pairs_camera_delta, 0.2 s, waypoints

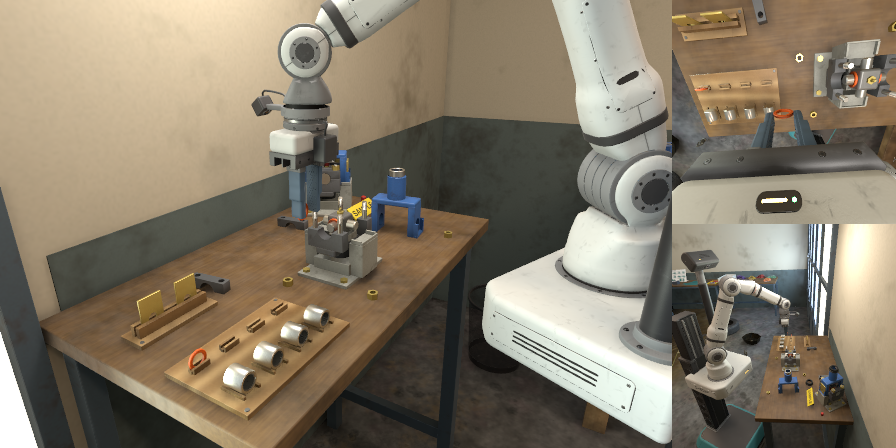R -46 -27 716, -2 93 37, 54 -31 79, 28. Base. Camera 407, -2 -93 -36

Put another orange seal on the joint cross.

position x=+38 y=-16 z=+42 rotation rx=-0.2 ry=+0.5 rz=-0.6 grip=-28 | base forward=+0 left=+0 turn_left=+0.0
